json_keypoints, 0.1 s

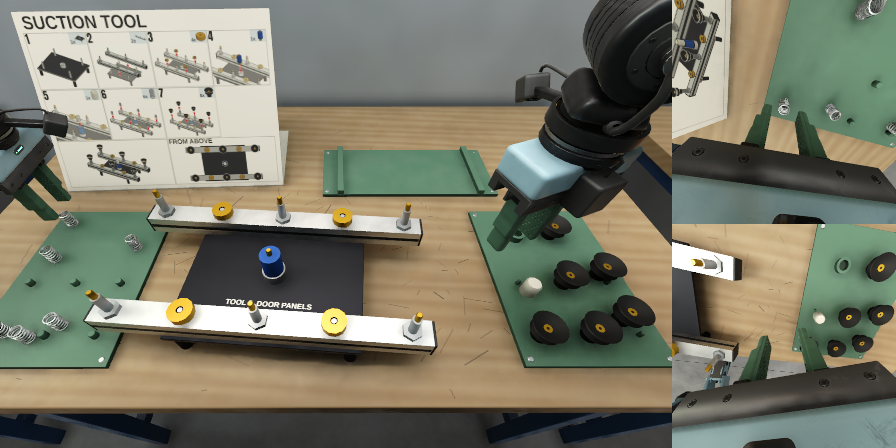R 427 -209 998, 0 1 -100, 36 -93 -1, 37. L 558 464 910, 0 0 -100, -100 -7 0, 33. Base. Head 0 50. Camera 200 0 1282, 65 0 -76, 0 -100 0
{"right": {"points": [426.7, -209.9, 1117.7, 416.3, -182.4, 997.9, 436.9, -236.0, 997.6]}, "left": {"points": [557.9, 464.0, 1030.3, 531.9, 462.1, 910.2, 584.6, 465.9, 910.4]}, "base": [0.0, 0.0, 0.000], "head": [-0.001, 0.869]}

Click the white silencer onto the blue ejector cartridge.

{"right": {"points": [426.2, -254.2, 1117.1, 411.6, -229.9, 997.1, 440.7, -279.4, 997.2]}, "left": {"points": [557.9, 464.0, 1030.2, 531.9, 462.2, 910.1, 584.6, 466.0, 910.3]}}
